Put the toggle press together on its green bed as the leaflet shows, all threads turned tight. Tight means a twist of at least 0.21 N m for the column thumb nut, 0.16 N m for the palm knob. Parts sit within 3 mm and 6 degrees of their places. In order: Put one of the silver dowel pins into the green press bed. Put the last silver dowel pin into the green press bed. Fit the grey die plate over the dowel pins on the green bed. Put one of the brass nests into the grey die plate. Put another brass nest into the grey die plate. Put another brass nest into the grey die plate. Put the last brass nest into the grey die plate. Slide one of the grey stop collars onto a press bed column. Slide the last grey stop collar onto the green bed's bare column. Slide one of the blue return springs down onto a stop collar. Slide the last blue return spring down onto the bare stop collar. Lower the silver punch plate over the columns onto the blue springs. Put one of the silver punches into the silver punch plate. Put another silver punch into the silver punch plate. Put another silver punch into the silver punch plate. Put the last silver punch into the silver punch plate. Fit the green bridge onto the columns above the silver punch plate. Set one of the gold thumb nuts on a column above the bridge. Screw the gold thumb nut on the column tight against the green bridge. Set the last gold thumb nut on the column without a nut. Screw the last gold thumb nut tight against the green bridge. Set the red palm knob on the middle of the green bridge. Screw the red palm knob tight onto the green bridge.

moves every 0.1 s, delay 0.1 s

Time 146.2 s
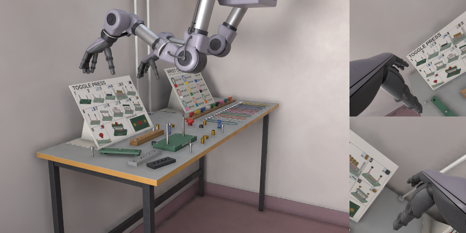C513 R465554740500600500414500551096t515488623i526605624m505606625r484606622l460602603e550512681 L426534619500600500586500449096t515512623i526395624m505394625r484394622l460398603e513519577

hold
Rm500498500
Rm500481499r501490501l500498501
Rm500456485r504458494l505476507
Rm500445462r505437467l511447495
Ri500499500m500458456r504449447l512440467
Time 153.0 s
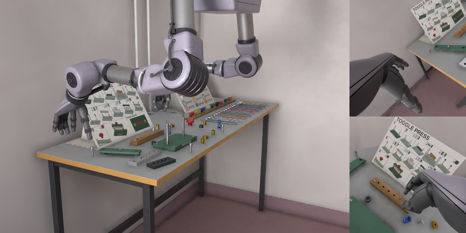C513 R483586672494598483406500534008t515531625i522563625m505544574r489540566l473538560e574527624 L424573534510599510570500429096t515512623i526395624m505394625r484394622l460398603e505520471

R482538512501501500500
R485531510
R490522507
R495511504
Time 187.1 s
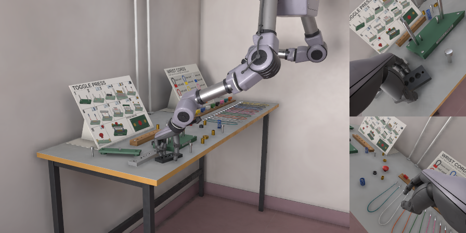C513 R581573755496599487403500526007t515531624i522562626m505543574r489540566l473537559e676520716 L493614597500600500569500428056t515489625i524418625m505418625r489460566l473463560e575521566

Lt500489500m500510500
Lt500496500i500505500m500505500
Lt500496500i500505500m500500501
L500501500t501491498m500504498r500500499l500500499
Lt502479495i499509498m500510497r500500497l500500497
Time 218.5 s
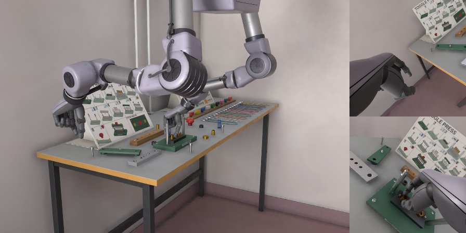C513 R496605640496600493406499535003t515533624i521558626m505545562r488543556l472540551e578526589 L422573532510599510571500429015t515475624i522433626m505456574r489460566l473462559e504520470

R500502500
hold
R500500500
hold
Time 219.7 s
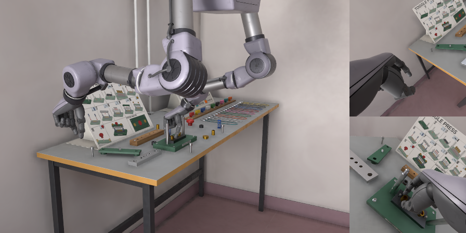C513 R496606640496600493406499535006t515531624i521559626m505545562r488543556l472540551e578526589 L422573532510599510571500429015t515475624i522433626m505456574r489460566l473462559e504520470

R500491500t500495500i500505500m500500501
R502489499t500493500i501508500m500499505r500498505l500499504
R511488494t501495500m500499506r500497506
R522489488m500500506r500498508l500499504
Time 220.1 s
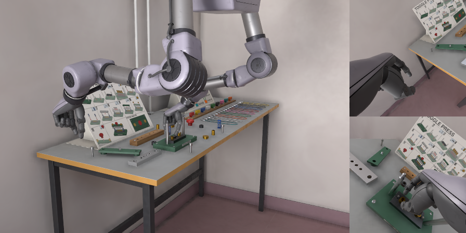C513 R496602640496600493406499535012t515527624i522563626m505544564r488542557l472540551e579525588 L422573532510599510571500429015t515475624i522433626m505456574r489460566l473462559e504520470

R534493486499499500500m500500506l500499505
R542498489499497500500m500500505r500500504
R544502506500494500500m500500504l500499503
R541505523500493500500
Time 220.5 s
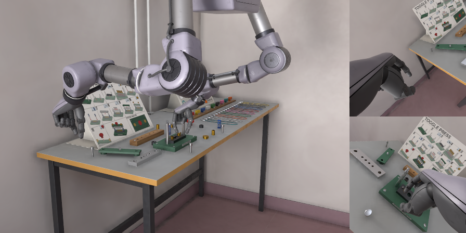C513 R510599635496600492406499533016t515525624i522567626m505544572r489540565l473538558e592519585 L422573532510599510571500429015t515475624i522433626m505456574r489460566l473462559e504520469

R536505537500492500500l500500501
R531505542500492500500l500500501
R527505544500492499500
R526506546500491499500
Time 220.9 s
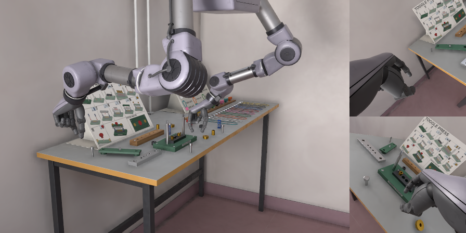C513 R526601647497600492403499522016t515525624i522567626m505544574r489540566l473538559e607513606 L422573532510599510571500429015t515475624i522433626m505456574r489460566l473462559e504520470

R524506546500491500500
R524506546499492500500
R524505546499493500500
R522504543500493500500
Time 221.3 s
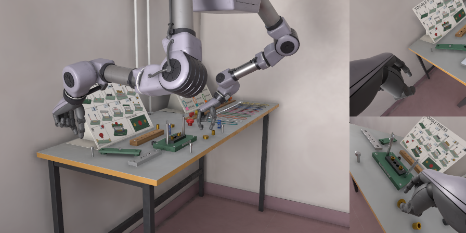C513 R537604667499600492400500509016t515525624i522567626m505544574r489540566l473538560e611505632 L422573532510599510571500429015t515475624i522433626m505456574r489460566l473462559e504520470

R519504536500494500500
R514503528500496500500
R508501515
hold
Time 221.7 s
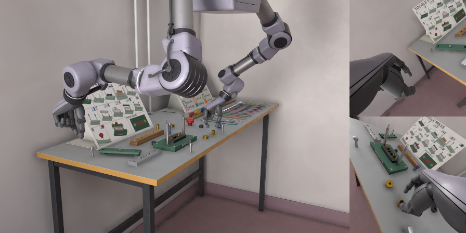C513 R545605683499600492400500501016t515525624i522567626m505544574r489540566l473538560e608500646 L422573532510599510571500429015t515475624i522433626m505456574r489460566l473462559e504520470

hold
hold
hold
hold
R500508498
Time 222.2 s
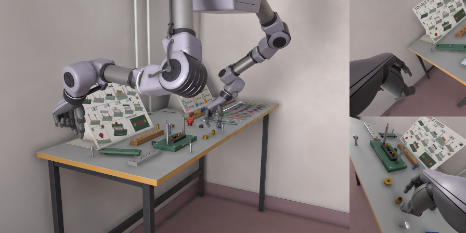C513 R546605684500600492400500501016t515525624i522567626m505544574r489540566l473538560e607500647 L422573532510599510571500429015t515475624i522433626m505456574r489460566l473462559e504520470

R500514496
R500515495
R500511498
R501507500
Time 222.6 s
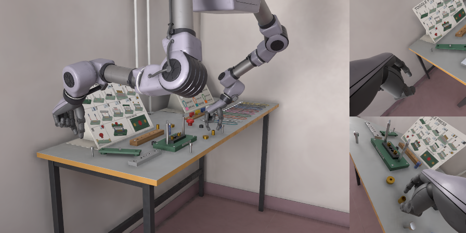C513 R546610682500600491400500501016t515525624i522567626m505544574r489540566l473538560e605504645 L422573532510599510571500429015t515475624i522433626m505456574r489460566l473462559e504520470

R500504500
hold
hold
hold
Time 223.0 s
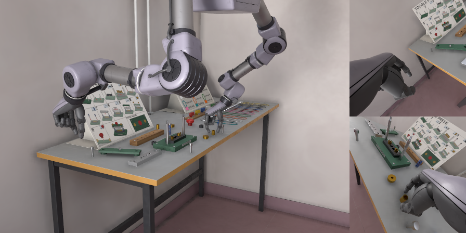C513 R546612682500600491400500501016t515525624i522567626m505544574r489540566l473538560e603505644 L422573532510599510571500429015t515475624i522433626m505456574r489460566l473462559e504520470

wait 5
Rt500504500i500495500
Rt499507500i499494500
Rt499505500i499493500
Rt500505500i500494499
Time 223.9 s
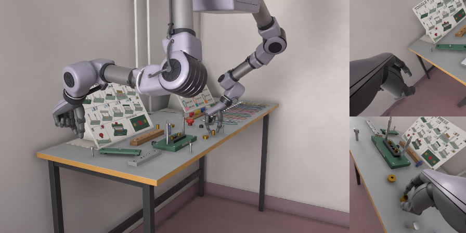C513 R546612682500600492400500501009t515529624i522563626m505544574r489540566l473538560e603505644 L422573532510599510571500429015t515475624i522433626m505456574r489460566l473462559e504520470

Rt500504500
Rt500504500
Rt501503499i500496499
Rt501506497i499491497m500500497r500500498l500500497
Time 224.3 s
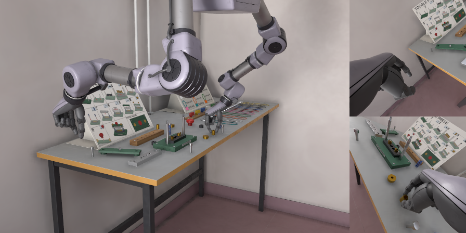C513 R546612682500600492400500501005t515532625i522559626m505544574r489540566l473538560e603505644 L422573532510599510571500429015t515475624i522433626m505456574r489460566l473462559e504520470

Rt501507498r500500497
Rt501508498i499491497m500500497
Rm500500497r500500497l500500498
Rt502508498m500500497r500500497l500500498
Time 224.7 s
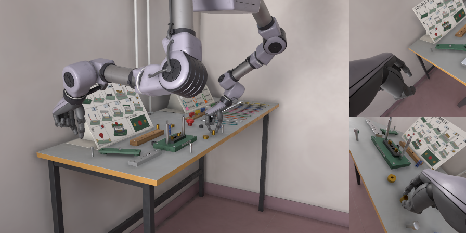C513 R546612682500600492400500501003t514533624i521557625m505544571r489540563l473538557e603505644 L422573532510599510571500429015t515475624i522433626m505456574r489460566l473462559e504520470

Rm500500497l500500498
R500499500m500500497r500500497l500500498
R500497500
R500494500t503508498m500500497r500501497l500501498
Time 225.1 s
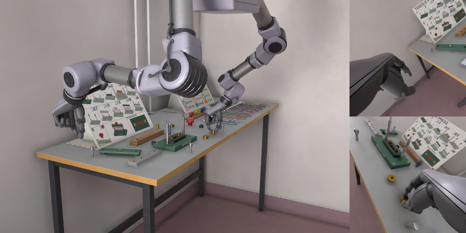C513 R546611682500600492400500501003t514533624i521557625m505544567r489540559l473538554e603505644 L422573532510599510571500429015t515475624i522433626m505456574r489460566l473462559e504520470

R500492500
R497490493500502500500
R491487482500505500500m500501498r500501499l500501498
R484486468500508500500
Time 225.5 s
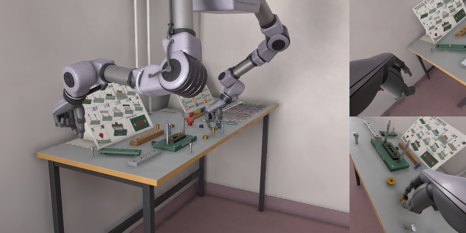C513 R545608681500600492400500503003t514532624i521557625m505544564r488541557l473539553e606503644 L422573532510599510571500429015t515475624i522433626m505456574r489460566l473462559e504520470

R478488457500510500500
R473489451500513500500
R472489450500514501500
R472490452501515501500
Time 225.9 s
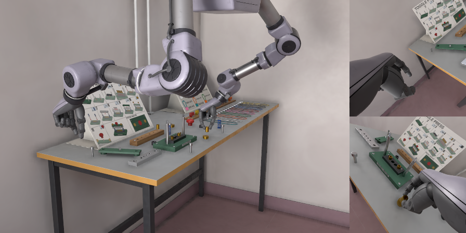C513 R536603665499600491401500517004t514532624i521557625m505545563r488542556l472539551e612505628 L422573532510599510571500429015t515475624i522433626m505456574r489460566l473462559e504520470

R471491453501515500500
R466491455500515500500
R460491460501514500500
R456493476501512500500
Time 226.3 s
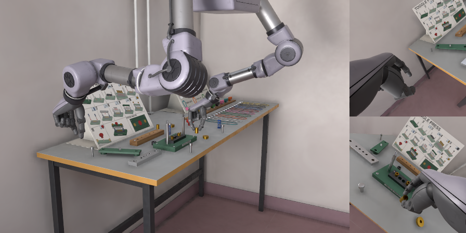C513 R521598643496600492408500540004t514532624i521557625m505545563r488542556l472539551e605514597 L422573532510599510571500429015t515475624i522433626m505456574r489460566l473462559e504520470

R452496498500509500500
R456502513500505500500
R467509515500502500500
R481513510
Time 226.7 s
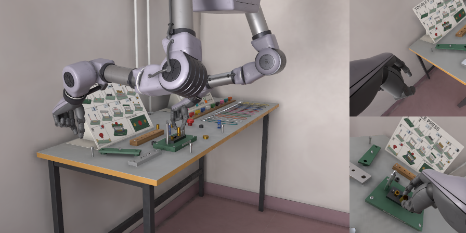C513 R502598642495600493414499550004t514532624i521557625m505545563r488542556l472539551e585522585 L422573532510599510571500430015t515475624i522433626m505456574r489460566l473462559e504520470

R493512505
R499509502
R500505500
R500502500
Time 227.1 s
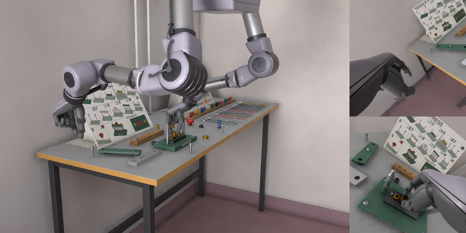C513 R499602644496600493414500551004t514532624i521557625m505545563r488542556l472539551e580525588 L422573532510599510571500429015t515475624i522433626m505456574r489460566l473462559e504520470

hold
hold
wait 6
R500501499
R500502499
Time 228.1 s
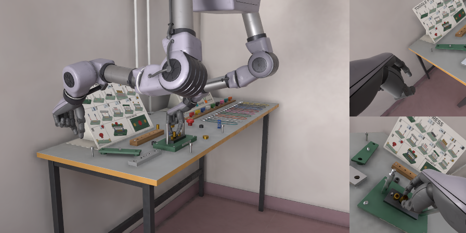C513 R499603644495600493414500551004t514532624i521557625m505545563r488542556l472539551e580525588 L422573532510599510571500429015t515475624i522433626m505456574r489460566l473462559e504520470

R500503500
R499503501
R500503501
R500503500
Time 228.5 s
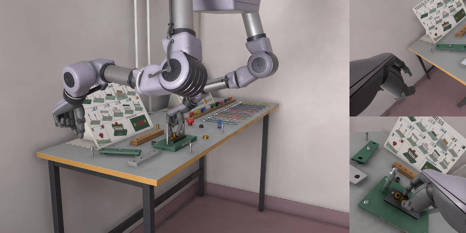C513 R499604644495600493414500551004t514532624i521557625m505545563r488542556l472539551e579525588 L422573532510599510571500429015t515475624i522433626m505456574r489460566l473462559e504520470

hold
hold
hold
R500502500
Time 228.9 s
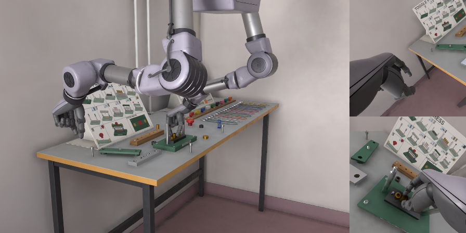C513 R499605644495600493414500551004t514532624i521557625m505545563r488542556l472539551e579525589 L422573532510599510571500429015t515475624i522433626m505456574r489460566l473462559e504520470

R500503499
R500504499
R501503500
R501502500
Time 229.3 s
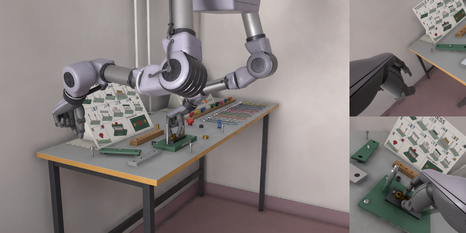C513 R499606644495600493414500551004t514532624i521557625m505545563r488542556l472539551e579525589 L422573532510599510571500429015t515475624i522433626m505456574r489460566l473462559e504520470

hold
hold
R500500500
Rt502507498i500495498r500501500l500501500
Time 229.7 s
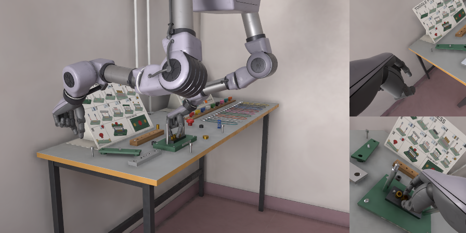C513 R499606644495600493414499551004t514532624i521557625m505545563r488542556l472539551e579525589 L422573532510599510571500429015t515475624i522433626m505456574r489460566l473462559e504520470

Rt501502499i500498499
R500499500t500499500i500501500r500499500l500499500
Rr500499500l500499500
R500498500t500499500
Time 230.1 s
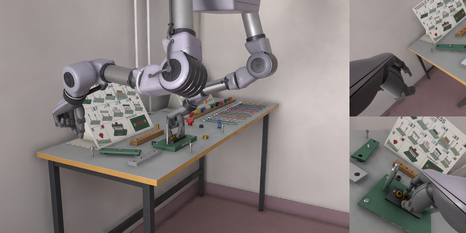C513 R499606644495600493414500551005t514532624i521558625m505545563r488543556l472540551e579525589 L422573532510599510571500429015t515475624i522433626m505456574r489460566l473462559e504520470

R500496500t500499500i500501500
R500494500t500497500i500503500
R500491500t501494500i501508500m500499503r500499503l500499502
R498489501m500500506r500499505l500499504
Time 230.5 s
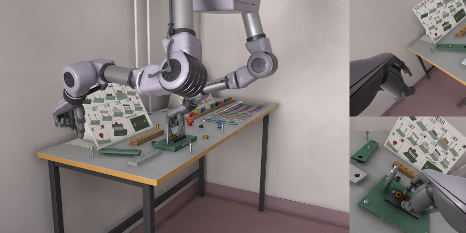C513 R499605644495600493414499551007t514530624i522560625m505545563r488542556l472539551e579525588 L422573532510599510571500429015t515475624i522433626m505456574r489460566l473462559e504520470

R488487506t501497500m500500506r500499505l500499505
R478488515501499500500i500502500m500500506r500499506l500499505
R470491529503495499500m500499505l500500504
R470497541504491499500i500501500m500499504r500500504l500500503
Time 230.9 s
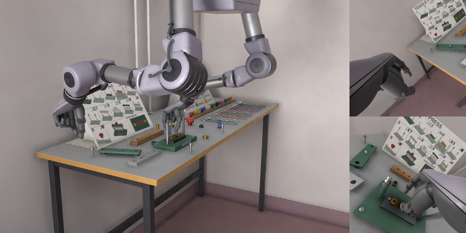C513 R496600646495600493414499551016t515525624i522567625m505545569r489540561l473538555e577526590 L422573532510599510571500429015t515475624i522433626m505456574r489460566l473462559e504520470

R475500549505488498500
R483500553506487498500
R487500554507487498500m500500501
R489501555507487498500
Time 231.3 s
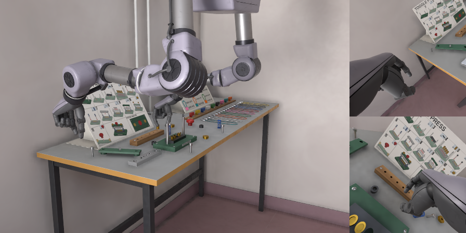C513 R484599667499600500407499535016t515525624i522568625m505543573r489540566l473538559e568529610 L422573532510599510571500429015t515475624i522433626m505456574r489460566l473462559e504520470

R490501554507486499500
R491501556507486499500
R491503555506487498500
R491506551506489498500
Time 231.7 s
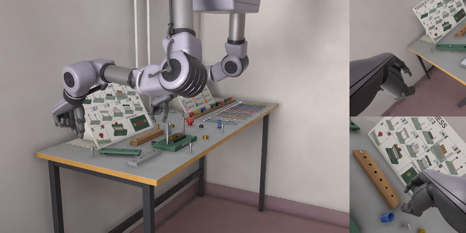C513 R480600691500599510401498516016t515525624i522568625m505543574r489540566l473538559e559527631 L422573532510599510571500429015t515475624i522433626m505456574r489460566l473462559e504520470

R493510541505491499500
R496513528503493499500
R498509514
R499503504501499500500
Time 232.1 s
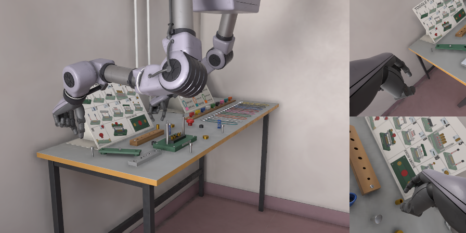C513 R478604709500599516400500501016t515525624i522568625m505543574r489540566l473538559e545520646 L422573532510599510571500429015t515475624i522433626m505456574r489460566l473462559e504520470

hold
hold
R499507500
R499514499
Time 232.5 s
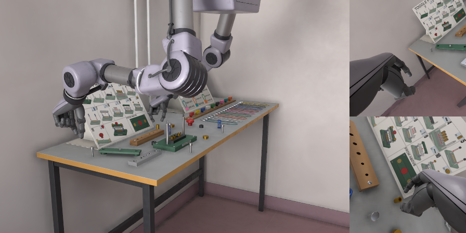C513 R477605710500599517400500500016t515525624i522568625m505543574r489540566l473538559e544520647 L422573532510599510571500429015t515475624i522433626m505456574r489460566l473462559e504520470

R499514499
R500511500
R500507501
R500504500
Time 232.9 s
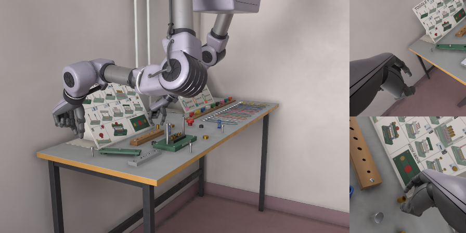C513 R477610710500599517400500500016t515525624i522568625m505543574r489540566l473538559e539518648 L422573532510599510571500429015t515475624i522433626m505456574r489460566l473462559e504520470

R500502500
hold
hold
hold
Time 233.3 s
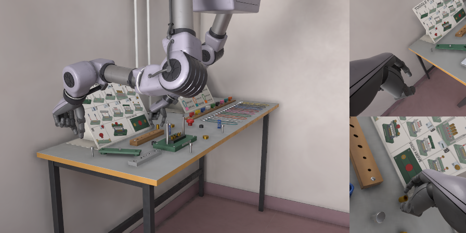C513 R477611710500599517400500501016t515525624i522568625m505543574r489540566l473538559e537517649 L422573532510599510571500429015t515475624i522433626m505456574r489460566l473462559e504520470

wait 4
Rt500503500i500497500
R501500500t500507500i500494500
Rt500510500i499491500
Rt500503499i500497499
Rt500507498i499493498m500500497r500500497l500500498
Rt500500499i500499500m500501500r500499500l500500501
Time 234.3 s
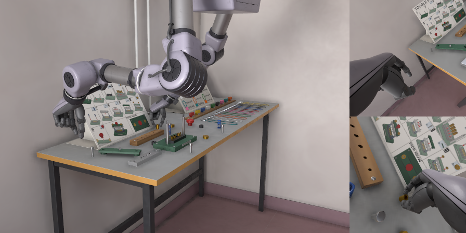C513 R477611710500599517400500501004t515533624i522561625m505543574r489540566l473538559e538517649 L422573532510599510571500429015t515475624i522433626m505456574r489460566l473462559e504520470

Rt500504499i499495499m500500499r500500499l500500499
Rt501507499i500492498m500500497r500500497l500500498
Rr500500497
Rm500500497r500500497l500500498
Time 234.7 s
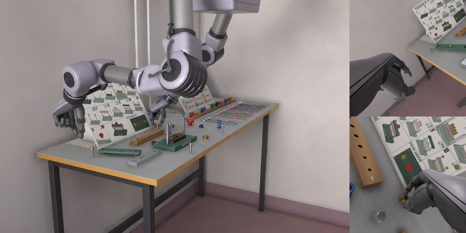C513 R477611710500599517400500501003t515533623i521559625m505544572r489540564l473538558e538517649 L422573532510599510571500429015t515475624i522433626m505456574r489460566l473462559e504520470

Rt501507498m500500497r500500497l500500498
Rm500500497l500500498
Rm500500497r500501497l500500498
hold
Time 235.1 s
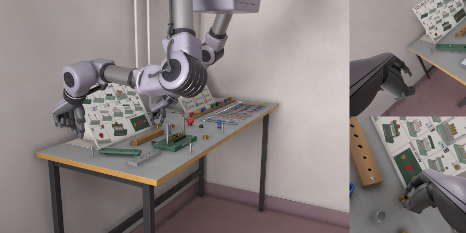C513 R477611710500599517400500501002t515534624i521559625m505544568r489540560l473538555e538517649 L422573532510599510571500429015t515475624i522433626m505456574r489460566l473462559e504520470

Rt502507498m500500497r500501498l500501498
hold
Rm500501497r500501498l500501498
R500498500
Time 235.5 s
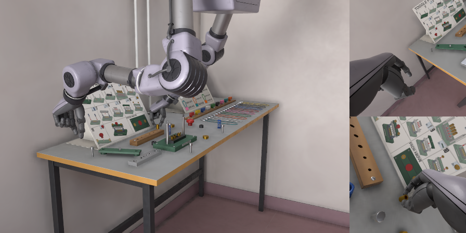C513 R477611710500599517400500501002t515534624i521559625m505544564r488541557l473539553e538517649 L422573532510599510571500429015t515475624i522433626m505456574r489460566l473462559e504520470

R500495500
R500493501r500501499l500501499
R500491499
R502487489500502500500
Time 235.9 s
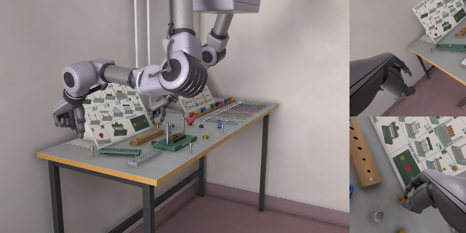C513 R477609710500599517400500501003t515534624i521559625m505545563r488543556l472539551e540518648 L422573532510599510571500429015t515475624i522433626m505456574r489460566l473462559e504520470

R505483476500504500500
R509485460500506500500
R511487451500508500500
R511489445500509501500
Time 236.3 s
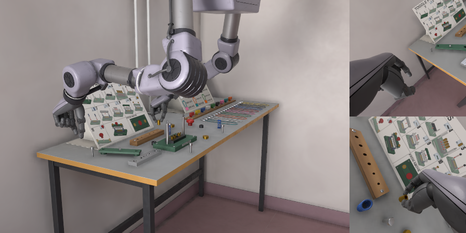C513 R479603701501598517400500506003t515534624i521559625m505545563r488543555l472540551e552524638 L422573532510599510571500429015t515475624i522433626m505456574r489460566l473462559e504520470

R511491445500509501500
R512492445500510500500
R513494446500510500500
R515494447500509500500
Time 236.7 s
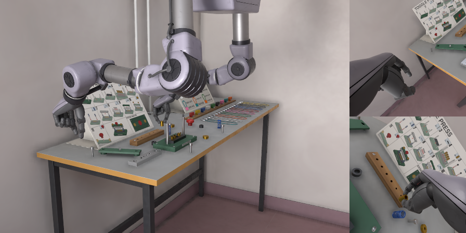C513 R485598675504598517402500521003t515534624i521559625m505545563r488543555l472540551e565529616 L422573532510599510571500429015t515475624i522433626m505456574r489460566l473462559e504520470

R519495448500509500500
R525496453500508500500
R530499459500506500500
R529506471500504500500
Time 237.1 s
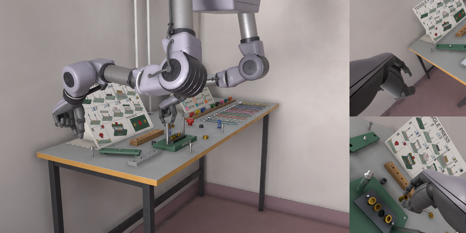C513 R492596657505598517405499532003t515534624i521559625m505545563r488543555l472540551e572528592 L422573532510599510571500429015t515475624i522433626m505456574r489460566l473462559e504520470

R523513483
R512514493
R504511498
R500508499
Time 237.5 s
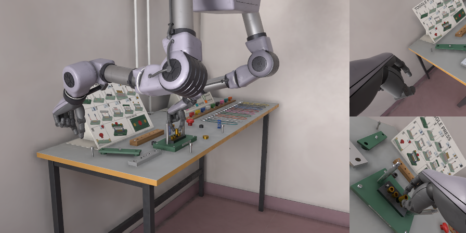C513 R502601648506598517406499535003t515534624i521559625m505545563r488543555l472540551e579524584 L422573532510599510571500429015t515475624i522433626m505456574r489460566l473462559e504520470

hold
R499501500
hold
hold
hold
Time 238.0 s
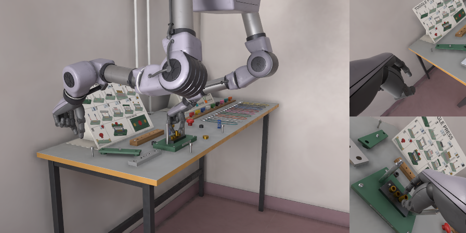C513 R501602648506598517406499535003t515534624i521559625m505545563r488543555l472540551e578524584 L422573532510599510571500429015t515475624i522433626m505456574r489460566l473462559e504520470

hold
R501501500
R501502500
R500503501
R499503502
R499503501
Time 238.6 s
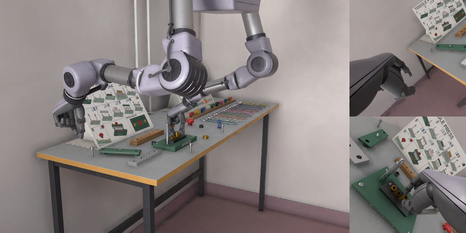C513 R502603648506598517406500535003t515534624i521559625m505545563r488543555l472540551e578524585 L422573532510599510571500429015t515475624i522433626m505456574r489460566l473462559e504520470

R500503500
hold
hold
hold
R501502500
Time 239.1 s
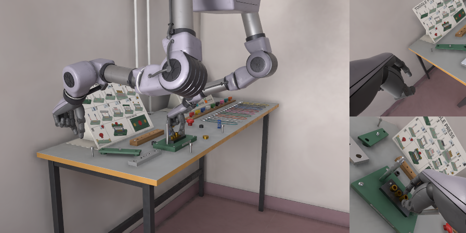C513 R501604648506598517406499535003t515534624i521559625m505545563r488543555l472540551e578525585 L422573532510599510571500429015t515475624i522433626m505456574r489460566l473462559e504520470

R501503500
R500504499
R500503499
hold
